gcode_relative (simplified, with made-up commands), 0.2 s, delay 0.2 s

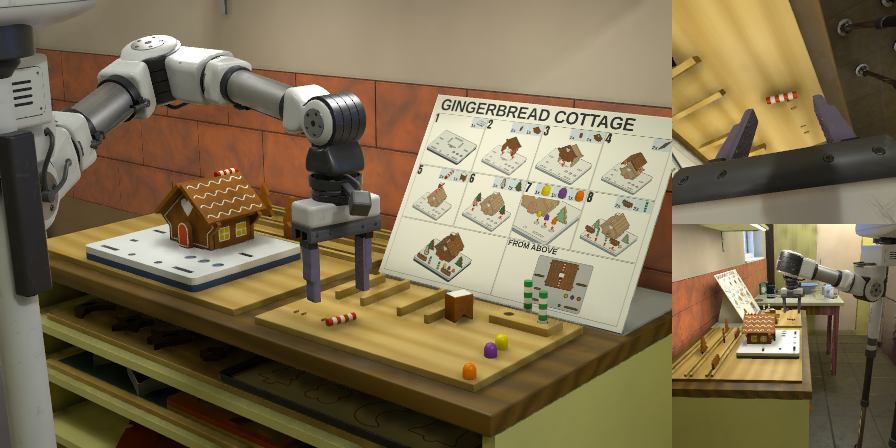R 523 -298 913, 0 0 -100, -92 38 0, 67. Base. Camera -602 -1051 1360, 80 54 -26, 55 -83 -2

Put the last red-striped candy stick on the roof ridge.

G91 G1 X1.8 Y-0.7 Z-14.0
